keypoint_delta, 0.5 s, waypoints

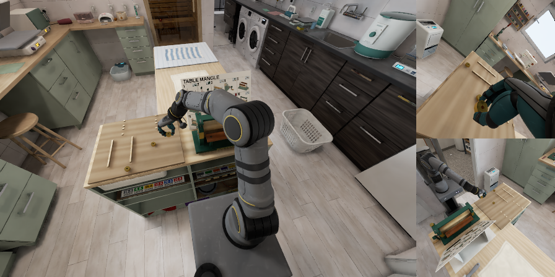R -192 528 443, 0 100 0, -100 0 0, 19, tips 12 21 104, 18 53 105, 3 53 105. Base. Head -13 52. Camera 685, 0 79 62, 100 0 0

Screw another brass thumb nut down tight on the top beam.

R600420520484500507516500493t503514496i499492498m500497499 B500499500 E500500
